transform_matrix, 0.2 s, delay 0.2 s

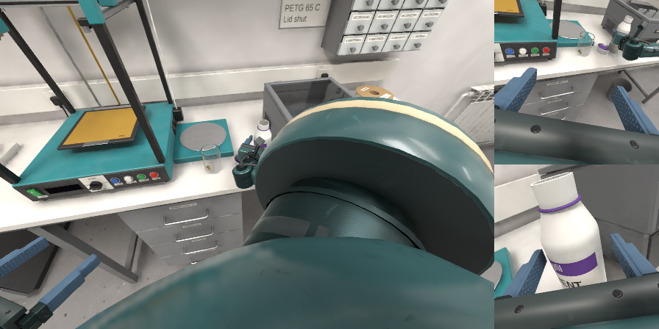R 332 -568 958, 24 -96 -13, -97 -24 -2, 85. L 386 10 1088, 29 -90 -34, -95 -31 0, 100. Camera 74 -68 1414, 38 -58 -72, -84 -55 0
right matrix: 0.016 -0.970 0.242 0.332 -0.132 -0.242 -0.961 -0.568 0.991 -0.017 -0.132 0.958; gripper: 0.085
left matrix: 0.106 -0.951 0.292 0.386 -0.319 -0.310 -0.896 0.010 0.942 0.002 -0.336 1.088; gripper: 0.100

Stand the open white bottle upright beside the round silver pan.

right matrix: 0.135 -0.959 0.250 0.317 -0.495 -0.284 -0.822 -0.502 0.859 -0.012 -0.513 0.961
left matrix: 0.106 -0.951 0.292 0.386 -0.318 -0.310 -0.896 0.011 0.942 0.002 -0.335 1.088
